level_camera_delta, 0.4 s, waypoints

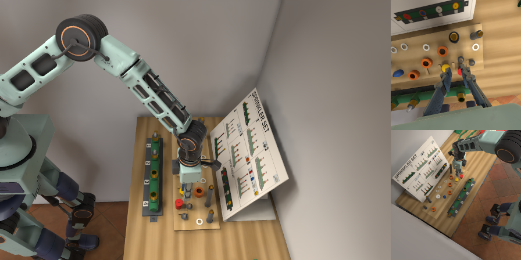R 31 826 499, -1 100 0, 16 0 -99, 28. Base. Camera 912, 6 72 69, 100 -8 0

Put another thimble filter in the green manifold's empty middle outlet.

R516519480500498499500 B500500500
